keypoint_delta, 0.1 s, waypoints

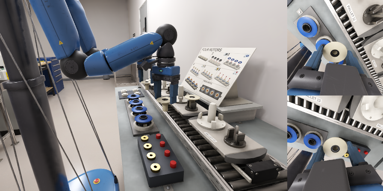R 78 194 555, 0 100 0, 67 0 -75, 66. L 13 193 864, 1 100 0, 84 -1 -54, 66. Base. Camera 322, -1 31 95, 100 3 0

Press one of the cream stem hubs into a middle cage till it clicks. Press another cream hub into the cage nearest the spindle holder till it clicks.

R464516532506500492490501508 L468519491490501506509500494 B501500500
